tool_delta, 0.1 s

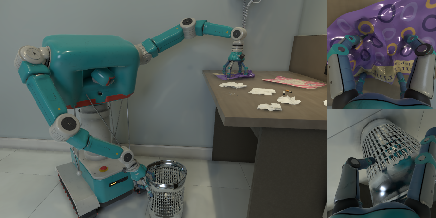R -80 694 889, 47 87 15, 83 -50 26, 42, tips 0 -26 123, 94 0 111, 0 29 123, -95 0 110. L 394 187 1165, 0 100 0, -71 0 -71, 109, tips 0 62 123, 60 0 122, 0 -60 122, -60 0 122. Camera 898, 0 31 95, 100 0 0

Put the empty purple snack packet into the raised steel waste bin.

R500500500499500499491t500506500i503500497m500495500r499500499 L499500504499499500482t500496501i493500501m500507501r507500501
